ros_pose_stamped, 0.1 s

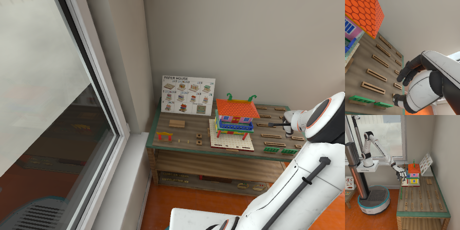R 624 -431 962, 5 -36 -93, 95 -28 16, 34, tips 21 39 177, 33 94 178, 9 94 178, -14 57 94, -30 55 85. Base. Camera 23 164 1615, 71 8 -70, 11 -99 0
pose: {position: {x: 0.6241, y: -0.4313, z: 0.9625}, orientation: {x: 0.797, y: 0.575, z: -0.087, w: 0.163}}
gripper: {position: 0.0342}
thumb: {thumb_x: 0.0215, thumb_y: 0.0386, thumb_z: 0.1767}
index: {index_x: 0.0334, index_y: 0.0942, index_z: 0.1780}
middle: {middle_x: 0.0088, middle_y: 0.0940, middle_z: 0.1777}
ring: {ring_x: -0.0140, ring_y: 0.0570, ring_z: 0.0941}
little: {little_x: -0.0304, little_y: 0.0554, little_z: 0.0850}
base: {forward: 0.0000, left: 0.0000, turn_left: 0.000}

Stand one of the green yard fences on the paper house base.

pose: {position: {x: 0.6372, y: -0.4433, z: 0.9466}, orientation: {x: 0.785, y: 0.586, z: -0.060, w: 0.192}}
gripper: {position: 0.0345}
thumb: {thumb_x: 0.0213, thumb_y: 0.0390, thumb_z: 0.1764}
middle: {middle_x: 0.0090, middle_y: 0.0944, middle_z: 0.1785}
little: {little_x: -0.0301, little_y: 0.0554, little_z: 0.0851}
base: {forward: -0.0001, left: 0.0002, turn_left: 0.000}
